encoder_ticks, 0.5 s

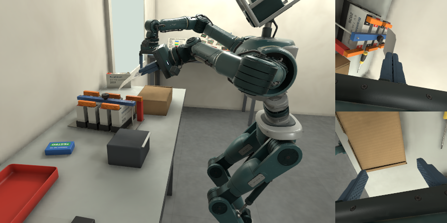R joints 119 21 -115 72 -61 85 -47, 548 -131 187, 3 0 -100, 100 1 3, 98. L joints 117 70 -103 133 -133 64 -7, 504 243 254, 89 -6 -44, 45 17 88, 0. Torso joints 335. Base. Camera 295 1107 460, 12 -92 -38, -99 -14 2
3400,2291,736,2866,1349,3017,1511,98,3382,2841,882,3561,537,2778,1971,0,335,0,0,2048

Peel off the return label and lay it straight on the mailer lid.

3400,2291,736,2866,1349,3017,1511,98,3348,2472,898,3517,479,2990,2221,0,335,0,0,2048
